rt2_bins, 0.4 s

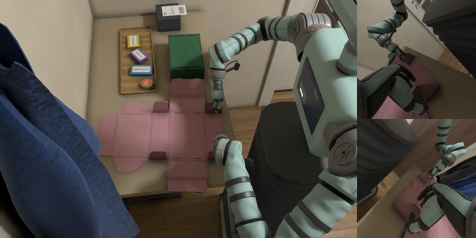R 317 -177 910, 11 5 -99, 2 100 5, 22, tips 13 15 90, 14 63 91, 5 36 63. L 321 21 910, 11 -5 -99, 2 100 -5, 22, tips 13 -15 90, 14 -63 91, 5 -37 62. Base. Camera 457 596 1881, 0 -59 -80, -100 1 -1

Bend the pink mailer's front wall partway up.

0 128 123 127 121 124 128 186 128 128 128 128 128 128 128 128 128 128 132 127 135 123 128 187 128 128 128 128 128 128 128 128 128 128 128 128
